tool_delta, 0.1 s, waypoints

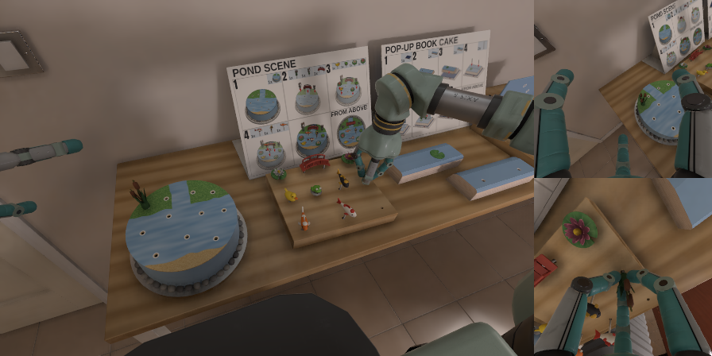R 258 486 474, 0 100 0, 62 0 -78, 11, tips 0 -12 147, 13 8 147, -12 7 146. L -336 244 273, 19 47 86, 96 -28 -6, 142, tips 0 82 147, 71 -41 147, -71 -41 147. Base. Head -19 46. Camera 552, 0 72 69, 100 0 0

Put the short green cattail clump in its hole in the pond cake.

R498499466500500500489t500507497i491495495m508496496 L500500500500500500500 B500501500
